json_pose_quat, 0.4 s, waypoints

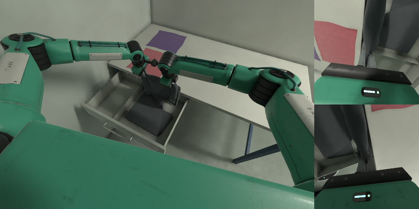R 633 69 908, 28 -8 -96, 91 -28 29, 8. L 679 238 903, 28 -8 -96, -92 28 -29, 8. Base. Head 14 57. Camera 125 19 1480, 52 13 -84, 24 -97 0
{"right": {"position": [0.633, 0.069, 0.908], "rotation": [0.118, 0.795, 0.588, 0.090], "gripper": 0.008}, "left": {"position": [0.679, 0.238, 0.903], "rotation": [0.088, -0.589, 0.795, -0.116], "gripper": 0.008}, "base": [0.000, 0.000, 0.000], "head": [0.247, 0.998]}

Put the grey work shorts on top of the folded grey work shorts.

{"right": {"position": [0.581, 0.081, 0.899], "rotation": [0.118, 0.796, 0.588, 0.089], "gripper": 0.007}, "left": {"position": [0.626, 0.251, 0.895], "rotation": [0.088, -0.589, 0.795, -0.115], "gripper": 0.005}}
